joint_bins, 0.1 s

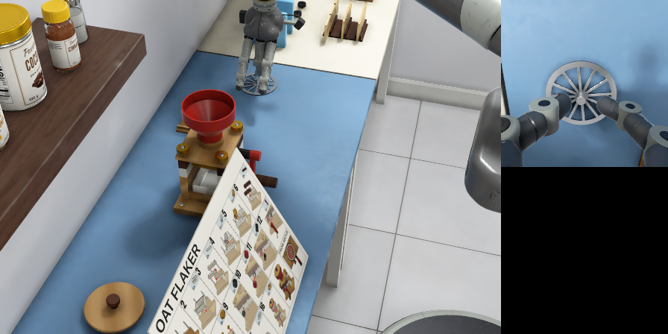R joints 30 75 7 44 -27 73 -140, 727 -342 69, 0 0 -100, -10 100 0, 26, tips 0 -26 176, 30 125 157, 0 23 178, -30 125 157. Torso joints 907. Base. Camera 180 1089 1098, 28 -68 -67, -93 -38 -1

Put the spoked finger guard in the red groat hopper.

128 128 128 129 128 127 128 43 128 128 128 128 128 128 128 128 128 128 128 128 128 133 128 128
